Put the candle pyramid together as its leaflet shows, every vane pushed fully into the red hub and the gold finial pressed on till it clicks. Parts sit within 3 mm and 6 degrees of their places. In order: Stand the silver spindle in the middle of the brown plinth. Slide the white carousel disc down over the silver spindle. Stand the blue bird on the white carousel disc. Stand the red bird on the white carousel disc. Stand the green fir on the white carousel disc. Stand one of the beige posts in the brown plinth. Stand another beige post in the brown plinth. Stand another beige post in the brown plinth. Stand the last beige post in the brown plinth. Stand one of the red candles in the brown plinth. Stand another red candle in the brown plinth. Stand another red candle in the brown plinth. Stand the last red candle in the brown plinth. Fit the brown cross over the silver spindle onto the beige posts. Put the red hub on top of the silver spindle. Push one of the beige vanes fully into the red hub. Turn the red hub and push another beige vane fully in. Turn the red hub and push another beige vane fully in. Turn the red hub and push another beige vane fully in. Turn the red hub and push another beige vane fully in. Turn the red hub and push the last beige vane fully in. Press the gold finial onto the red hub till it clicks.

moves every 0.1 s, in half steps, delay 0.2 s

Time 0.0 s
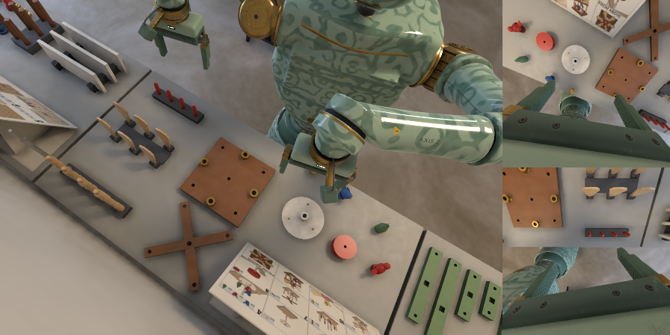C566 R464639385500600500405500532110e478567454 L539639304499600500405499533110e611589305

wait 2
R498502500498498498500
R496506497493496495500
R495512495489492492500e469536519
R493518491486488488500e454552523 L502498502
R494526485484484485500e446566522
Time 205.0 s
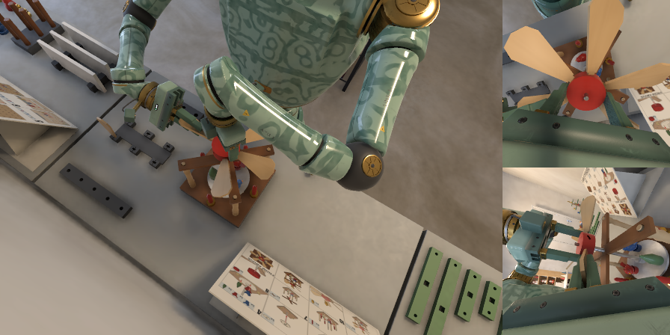C566 R477646337583517448460584464005e422648437 L492647327501600501546500411067e555615302

hold
R500500500
R491498505
R477494515
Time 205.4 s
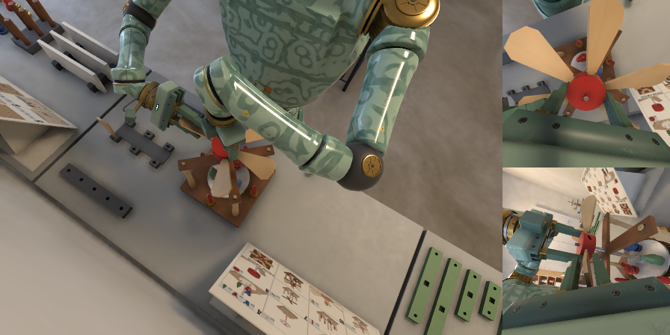C566 R477646337583517448460584464025e422648437 L492647327500600501546501411067e555616302

R457490528
R437488541
R426494545501496506500 L500500500500500500513
R424512543501488518500
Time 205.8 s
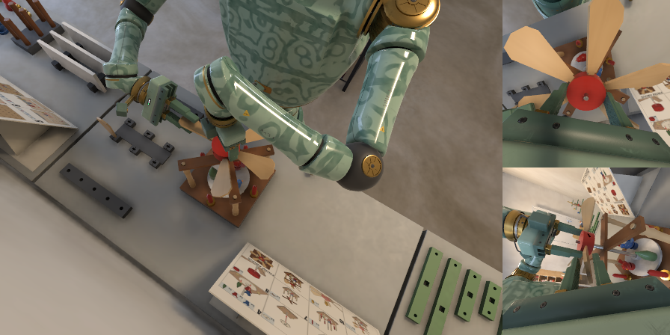C566 R471644341583517448460584464025e420646440 L492647327500600501546501411067e555616302

R426530535501480533500 L500492500500498500500
R427544529503472547500 L502480500500494500500
R423544526503468555512 L502478500500478500500
R415538523503466557500 L502490500500456500500
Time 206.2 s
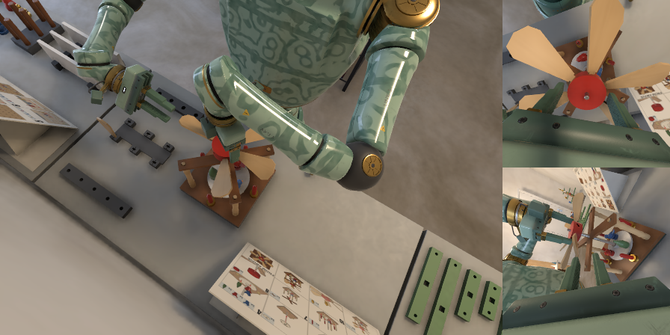C566 R455648349584532456450577460025e414638446 L492646327500600501547501412080e555615302

R409532522503466557500 L500496500500434500500
R407528524503466557500 L500498500500416500500
R407526524503466557500 L500500500500410500500
R405524524503466557500 L502500502500414500500
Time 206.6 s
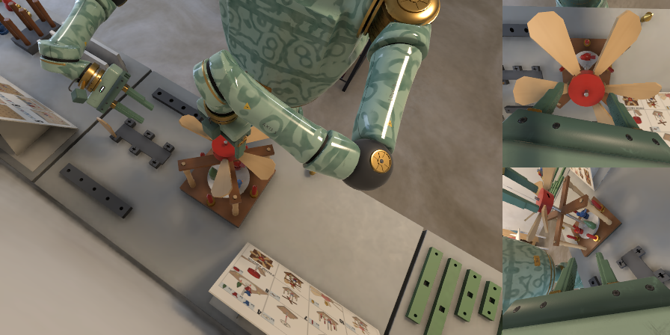C566 R436656354572565476434553447037e408629440 L492644327500600501577501436080e556609300

R404526521503466557500 L502500502500430500500e505482497
R404528521503466559500 L502504500500452500500
R406534520503468559500 L500510500500474500500
R410544518503468559500e505516497 L500516500
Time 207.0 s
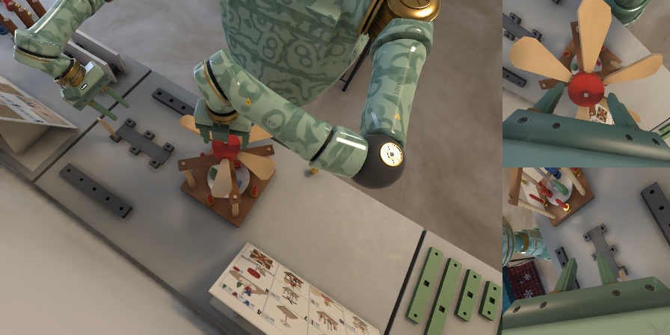C566 R419661359548587490432529433037e405622435 L492644327499600500599501484080e557602298

R427552513502470551500 L500514502502500500460
R450558508502478539500 L502508500500500500460
R471546506500488524500 L502500500500500500460
R488526502 L502500500500500500490
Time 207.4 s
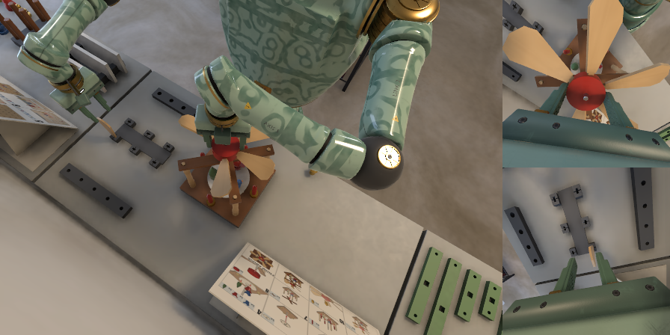C566 R399672362508600498444503417037e405625434 L492647327499600501600501496067e557604298

L500500500500500500490
R500502500 L500500500500500500490
L500500500500510500500
L500500500500526500500
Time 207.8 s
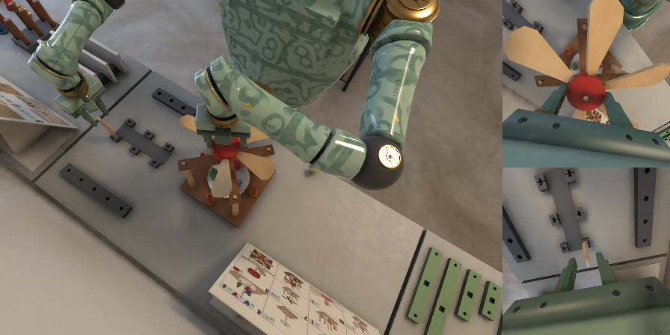C566 R396677363501600499447499415037e407628435 L492647327499600501600501496067e557604298

R502500500 L500500502500542500500
L502500502500556502500
L502500500500566502500
L500500500500570500500
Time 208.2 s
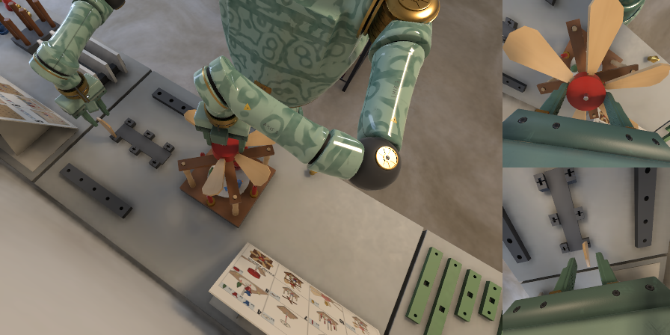C566 R396677363501600499447499415037e407628435 L492647327500600501596500473067e557605299

L500500502500568500500e494528509
L500500502500568502500
L500500500500560502500
L500500500500546500500
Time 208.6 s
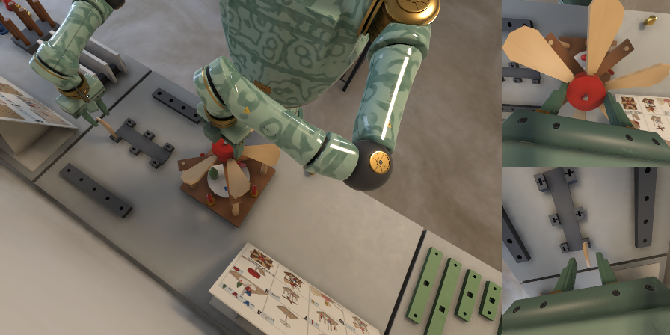C566 R396677363501600498447499415037e407628435 L492647327500600501571500429067e556610300

L500500502500528500500
L500500502500512502500
hold
hold
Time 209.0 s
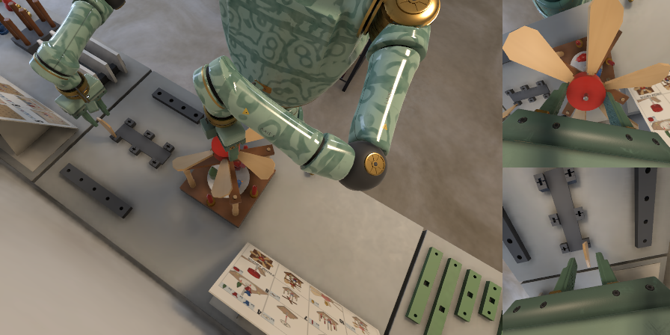C566 R396677363501600499447499415037e407628435 L492647327501600500547500412067e556613301

hold
R498522502502500502500
R497546504
R498560502
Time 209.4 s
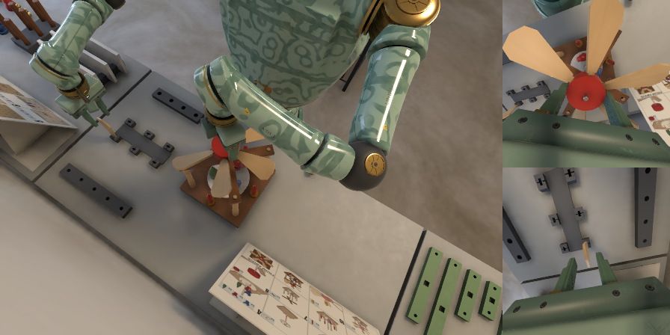C566 R396678363500600498447499415037e407628435 L492647327500600500546500411067e556613301

R500562502
R500550502
R500534500
R500518500
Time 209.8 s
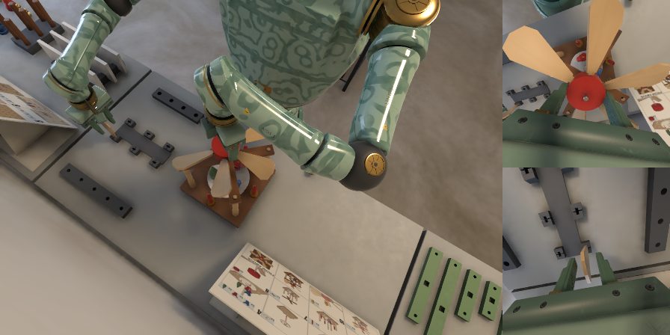C566 R396690363500600500447500415037e410633434 L492647327500600500546500411067e556613301

hold
hold
R502498502500500500464
hold
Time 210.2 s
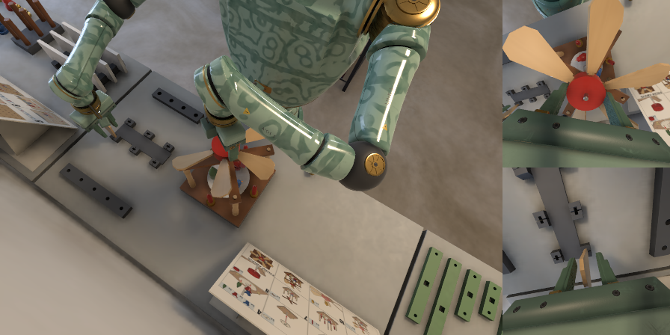C566 R396694363500600499447499415037e411635434 L492647327500600500546500411067e556613301

R500498500
hold
hold
hold
R500480500
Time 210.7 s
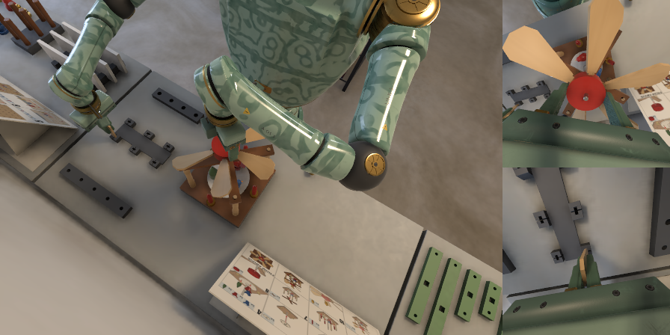C566 R396694363500600499447499415005e411635434 L492647327500600500546500411067e556613301

R502458500
R512442498499504492500
R529438494499510482500
R556438489500520464500
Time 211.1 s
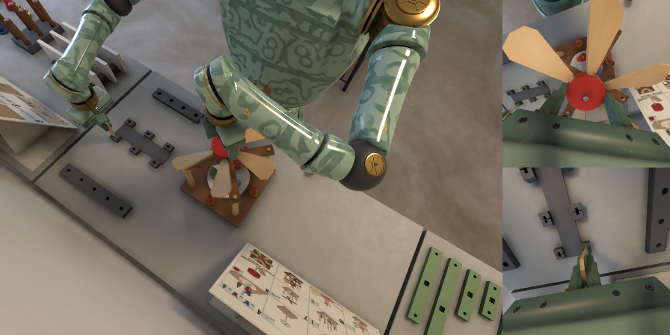C566 R396688363500600499447500416005e410633434 L492647327500600500546500411067e556613301

R582442482498530449500
R596450479497534441500
R601458475497536439500
R604462472497536439500e509518506
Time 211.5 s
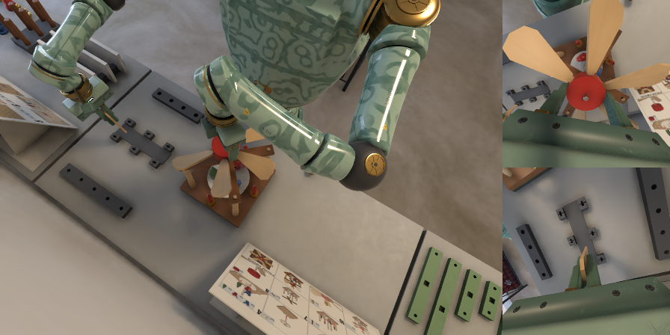C566 R407677361523597496437512423005e407628434 L492647327500600500546500411067e556613301

R604464472497536439500e515530510
R604462472497536439500
R602460471497536439500
R598454471495536439500
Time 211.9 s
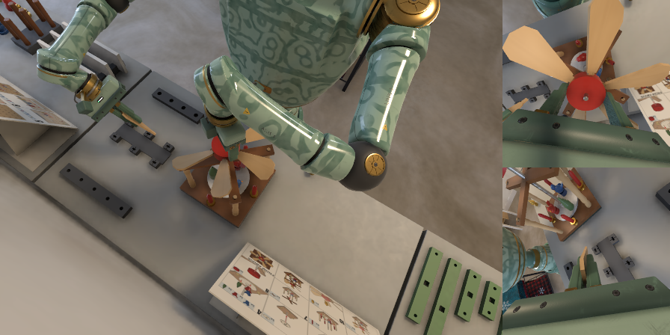C566 R429668355559579484430540440005e409631435 L492647327500600500546500411067e556613301

R593448472495536439500
R585438473497536439500
R578434470497534443500
R568448468497526455500
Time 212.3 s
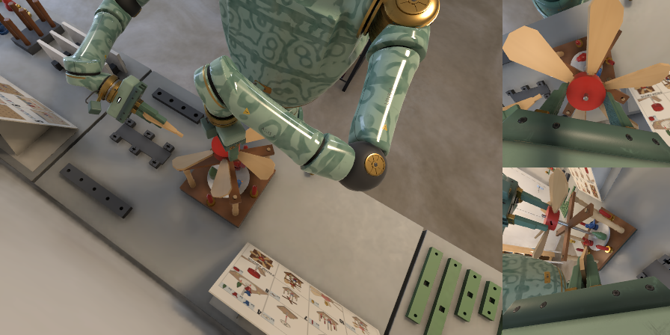C566 R452657348582542462444571458005e414638441 L492647327500600500546500411067e556613301

R560468469497518469500
R538484478
R518496491
hold
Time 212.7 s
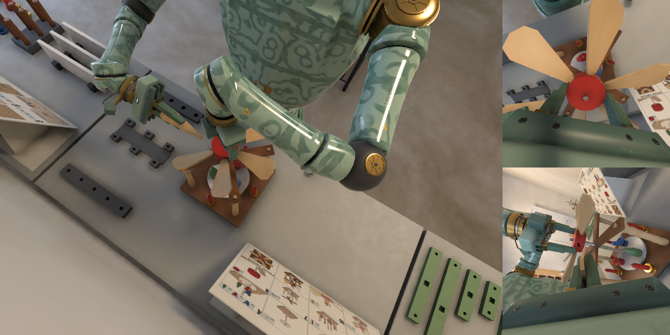C566 R465648342583518447460585465005e421647443 L492647327500600500546500411067e556613301

R500500500500500498500
hold
hold
hold
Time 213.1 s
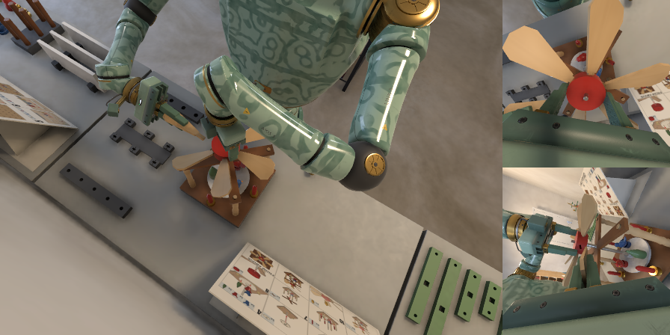C566 R466647341583517447460585465005e422648442 L492647327500600500546500411067e556613301

R512490500500498498500
R525482498499496496500
R527484494499496496500
R523492494
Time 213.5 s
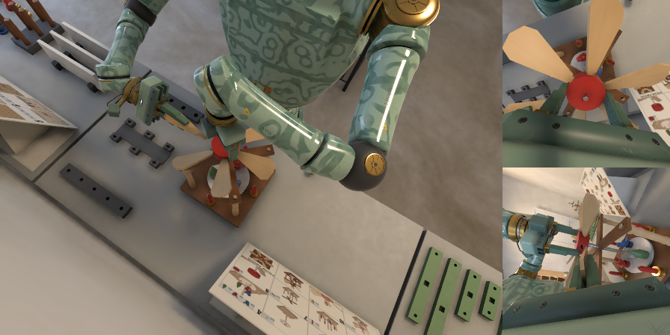C566 R468646341584516448462585465005e422648442 L492647327500600500546500411067e556613301

R517496495500498498500
R511498496
R507500497
R505502497
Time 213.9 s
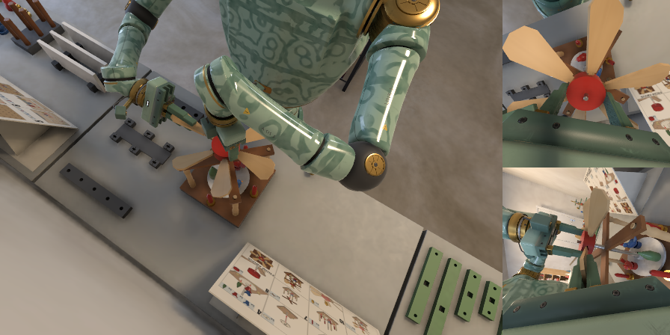C566 R472645340585514450464586464005e423649439 L492647327500600500546500411067e556613301

R504504499
R502504500
R502506500
R502506498500500502500
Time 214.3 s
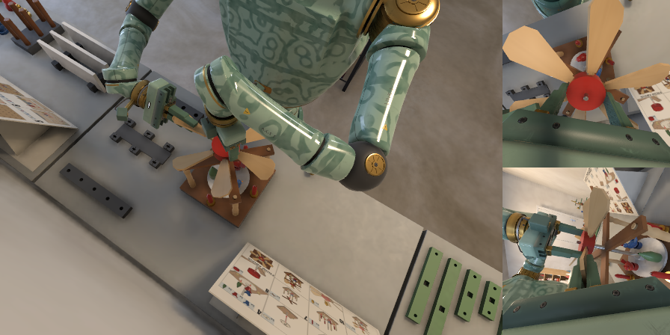C566 R473645339585514449465586463005e423649439 L492647327500600500546500411067e556613301

hold
R504500501503502505500 L500500502502500500500
R506496499505504507500
R506494499503504509500
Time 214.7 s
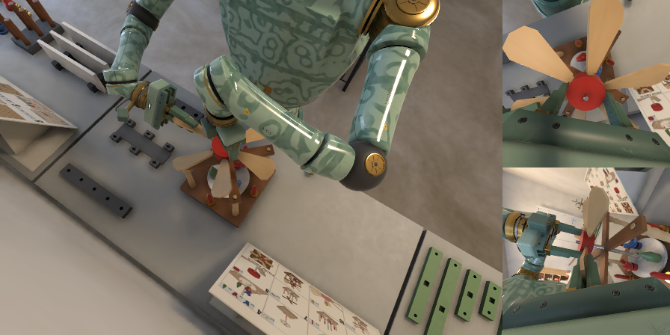C566 R473646339585513449465586463005e424650439 L492647327500600500546500411067e556613301

R504496499
hold
hold
R507500497
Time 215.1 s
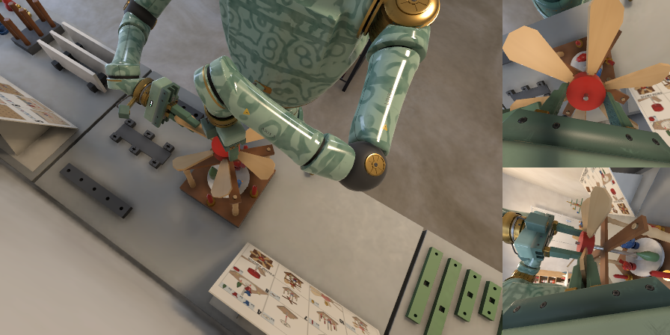C566 R474645339583518448460585465005e422648439 L492647327500600501546500411067e556613301

R513500494
R515500492
R513500492
R509500495500500500500
hold
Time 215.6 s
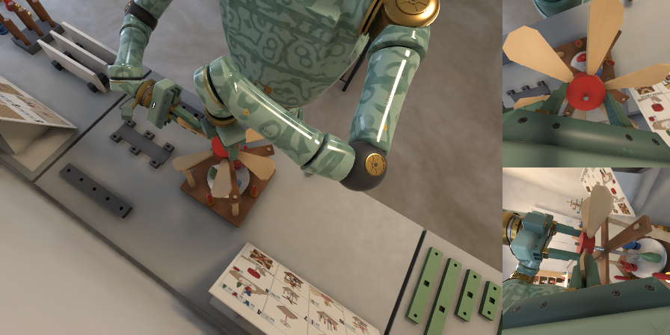C566 R476645338583518448460585466005e423649437 L492647327500600501546500411067e556613301

hold
R502500500500500500520 L500500502500500500513
hold
hold
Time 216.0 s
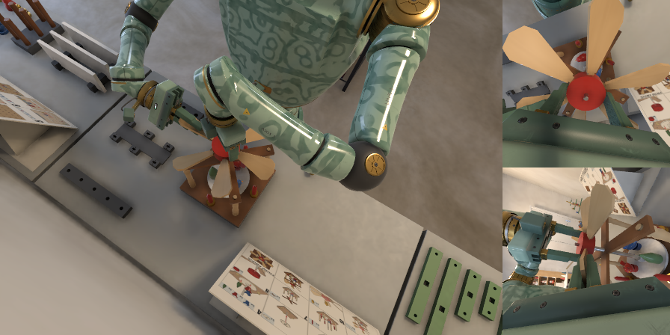C566 R477645337583519448459585466005e423649437 L492647327501600501546500411067e556613301

R500498500
R498498502 L500496500
R484496512 L500478500
R466492523 L504458499
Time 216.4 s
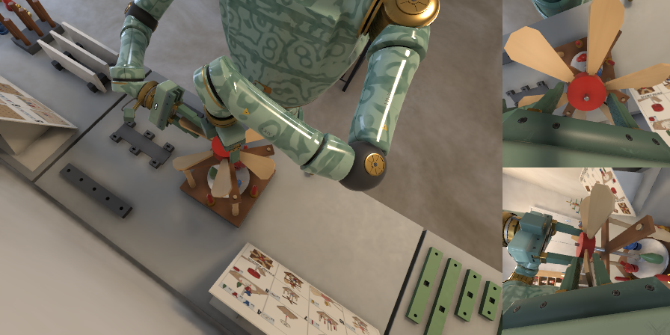C566 R477645337583519448460585466025e423649437 L492647327501600501546500411080e556613301

R446486536 L520444489502492500500
R430486544500500502500 L542440476505484497500
R428492547498492514500 L575460463507474495500
R427502549495484530500 L602486457507462493474
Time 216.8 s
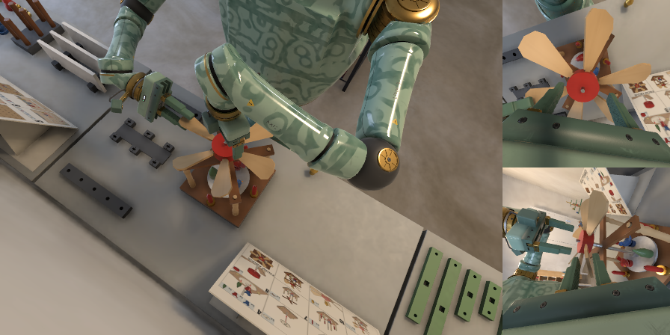C566 R468643343583519448459585466025e420646442 L495638325500600502550501413080e557606299

R430512546495478546500 L619504462509458491500
R433518542495472556500 L623512477509458491500
R431520542495470560500 L622526497509460491500
R429520541493470560500 L618540510509462491500
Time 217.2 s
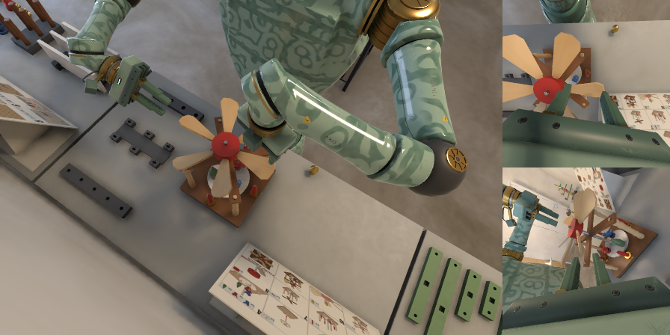C566 R452645353581539457444571458025e413636448 L516635317503600508571503430054e578599295

R427520539493470560500 L608560521509464491500
R427518539495470560500e485466504 L595576529509466491500
R425516539495472560500e489470508 L580590535507472493500
R423514539494472562500 L565598539505476495500
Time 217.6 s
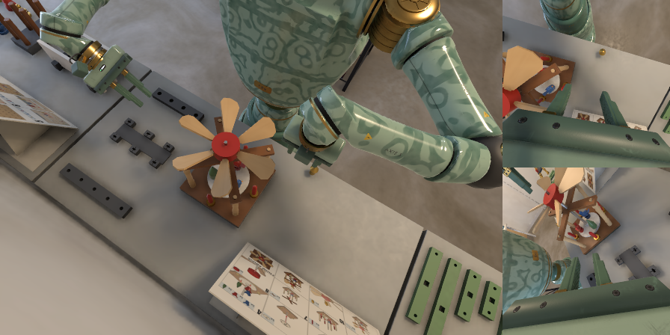C566 R439649360568566468431544443025e407626449 L537643319505599515586503450054e605602299

R421512536494472562500 L553606539505480497500
R424512535493472558500 L545608537505482497500
R437510527495478546500 L539610536505482497500
R456506519497484534500 L533608534502484498500
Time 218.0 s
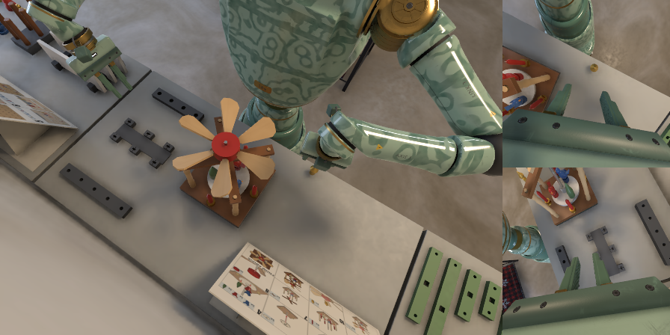C566 R421652369535590476433506426025e405619452 L553668328505598521595502469054e621610309

R478502509499492518500 L524592528500490498500
R493500503 L515570521500494500500
L506540511
L503516505
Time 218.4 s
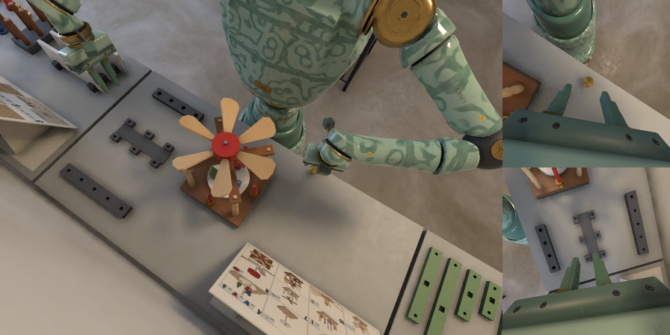C566 R413653372518595476441491420025e405616456 L559690334505597523598500478054e626618315

L500504502500500500500
hold
hold
hold
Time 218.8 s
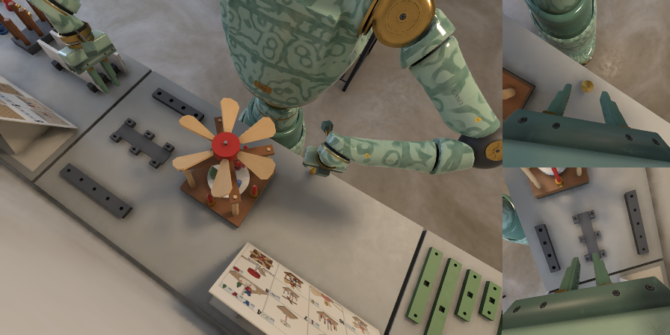C566 R413653372518595476441491420025e405616456 L560694335505597523598500479054e626620317

hold
L504516503
L505534505
L505544509
L505544509
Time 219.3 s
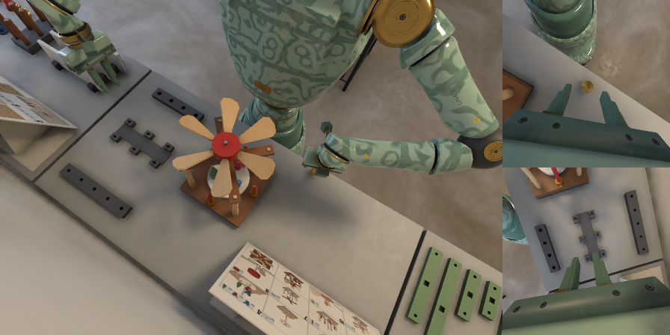C566 R413653372518595476441492420025e405616456 L560695335505597523598500479054e626620317

L505538509
L503526507
L501512504
hold
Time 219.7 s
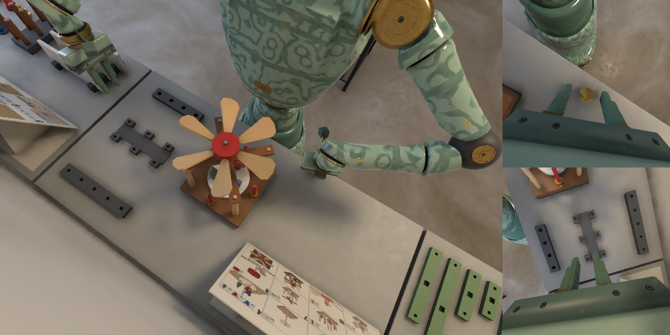C566 R413653372518595476441492420025e405616456 L561705337505597524598500479054e625625318

hold
L500500500500500498460
L500500500500500498460
L500500500500500500460
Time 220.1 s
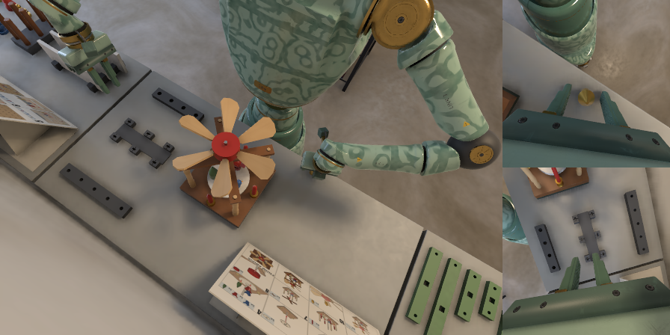C566 R413653372518595476441492420025e405616456 L561706337505597523598500479054e625625319

L500498500500500502490
L500498500500500500490
L500500500500500500490
hold
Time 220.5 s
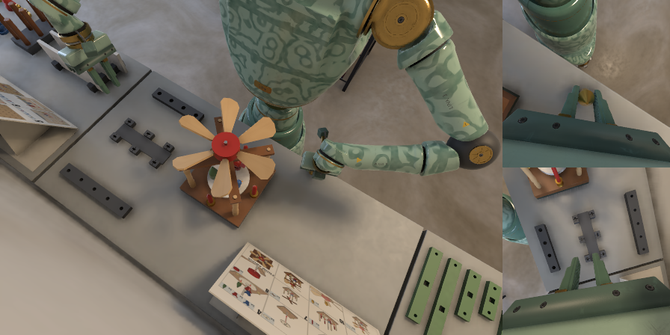C566 R413653372518595476441492420025e405616456 L561706337505597524598500479026e625626319

hold
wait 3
L500474500
L496446497
L489416490
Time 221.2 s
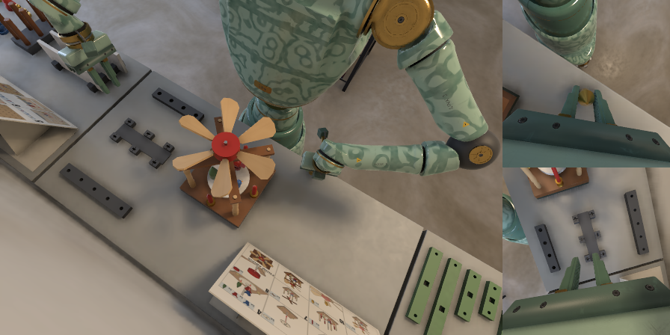C566 R413653372518595476441492420025e405616456 L561706337505597524598500479026e625626319

L480394483500502498500
L473380476
L470378473500500498500
L466380472500496500500
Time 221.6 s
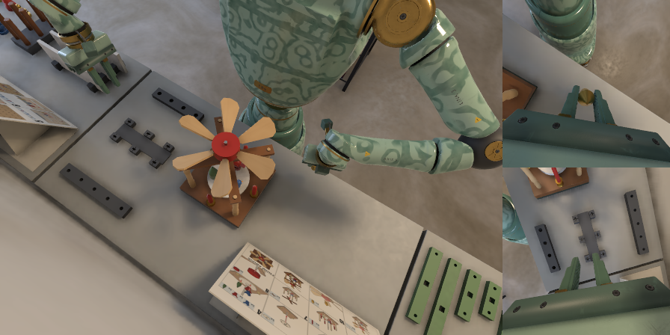C566 R413653372518595476441492420025e405616456 L559689335505597523598500478026e626619316

L460382473500492500500
L452384472502482498500
L444388471502470498500
L429394473502454500500
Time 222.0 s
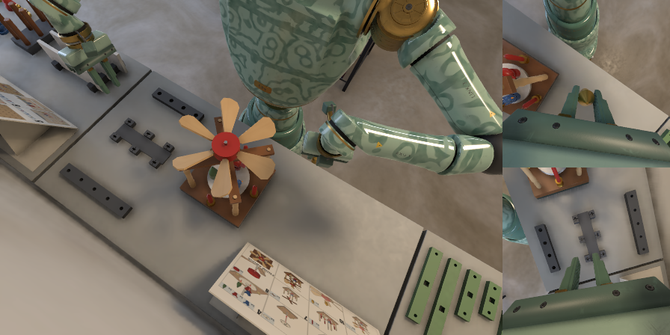C566 R413653372518595476441492420025e405616456 L551663329504597522598500481026e621610309

L417404477500442500500
L400420482500436500500
L386438488500434502500
L376458501500432502500
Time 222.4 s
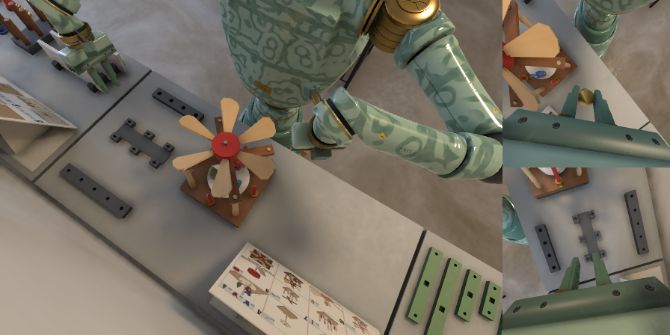C566 R413653372518595476441492420025e405616456 L539643324498597523600500507026e609600301

L372474514500432502500
L373488533500434502500
L384498545500436502500
L411514541499450504500
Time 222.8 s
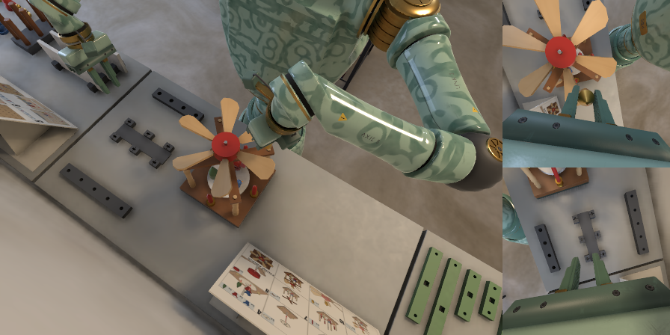C566 R413653372518595477441492420025e405616456 L515632323488597520585500553026e587593295

L443530528499468504500
L474526514502484502500
L493514505
hold
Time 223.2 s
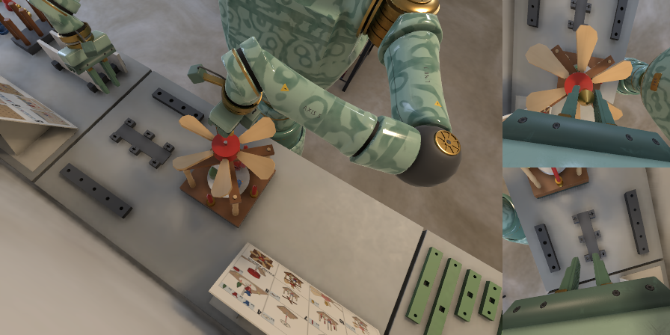C566 R413653372518595476441492420025e405616456 L492634331480597512556501583026e568591295

hold
L500500502
hold
hold
hold
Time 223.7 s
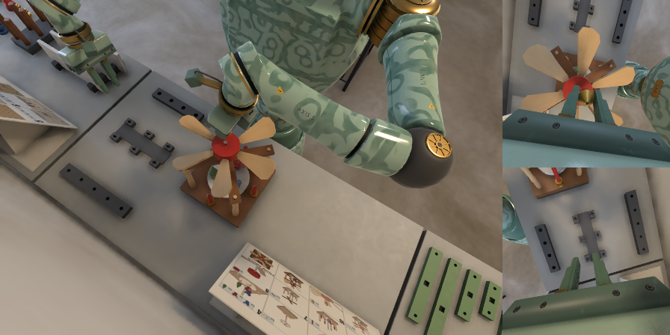C566 R413653372518595476441492420025e405616456 L491636331479597513554500584026e568592295

L500504488
L497508477
L497510479
L500510490
L500510498
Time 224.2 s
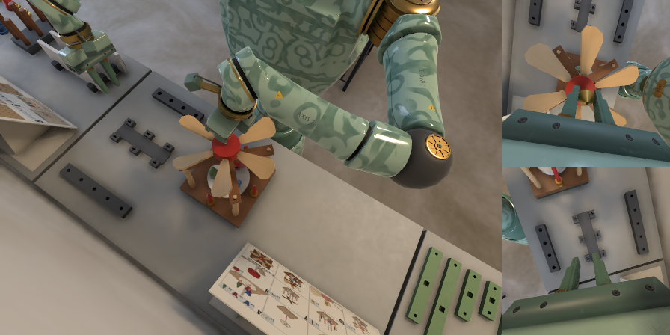C566 R413653372518595476441492420025e405616456 L491637329479597513554500584026e568593295

L502510502
L502510502
L500508500
L500504500
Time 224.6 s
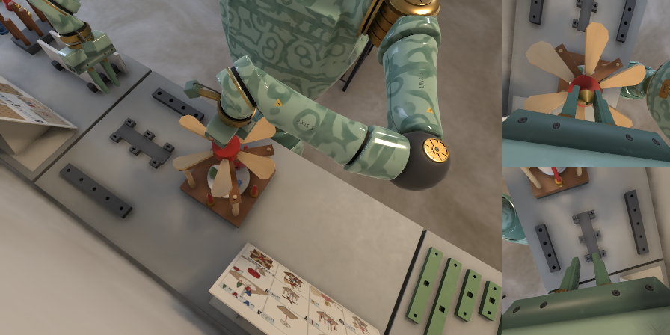C566 R413653372518595476441492420025e405616456 L490639328479597513554501584026e569595295

hold
hold
L502504500
L502510500
